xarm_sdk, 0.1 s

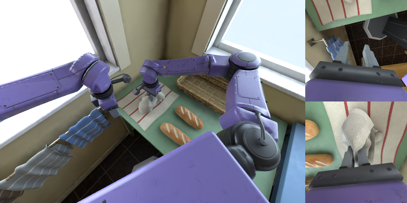R 454 -188 893, 1 -2 -100, 91 43 0, 15. L 386 14 1017, 0 0 -100, -100 0 0, 42. Base. Head -26 57. Camera 113 -30 1434, 49 -23 -84, -44 -90 0
right.set_servo_cartesian([453.8, -187.7, 892.8, 180.0, 1.4, 115.2])
right.set_gripper_position(139)
left.set_servo_cartesian([386.1, 14.4, 1017.4, 180.0, -0.2, -89.9])
left.set_gripper_position(375)
base.move(0.0, 0.0, 0.0)
head.move(-25.8, 57.4)

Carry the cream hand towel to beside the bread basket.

right.set_servo_cartesian([458.3, -192.3, 916.3, 180.2, 3.5, 116.2])
right.set_gripper_position(78)
